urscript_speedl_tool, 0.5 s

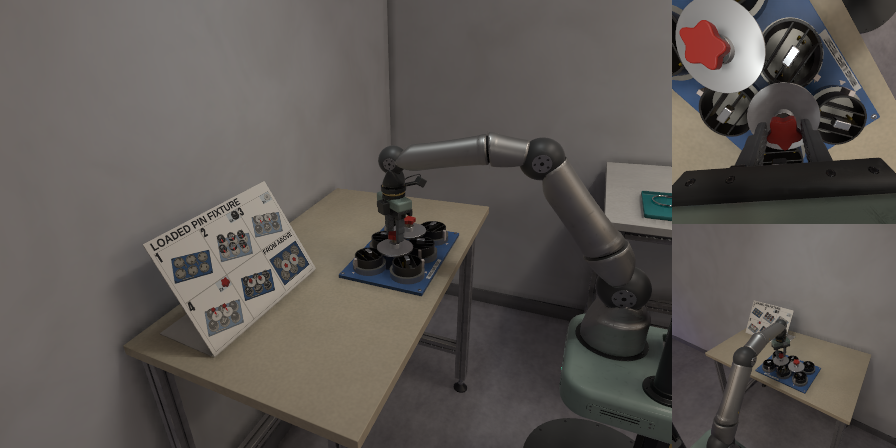R 123 598 1157, 0 100 0, 45 0 -89, 40. Base. Camera 699, -3 43 90, 100 8 0

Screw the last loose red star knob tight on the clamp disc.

speedl(in_tool([0.000, 0.001, 0.000, 0.00, -0.01, 2.17]), a=5)
rq_move(185)
set_base([0.000, 0.000, 0.000])
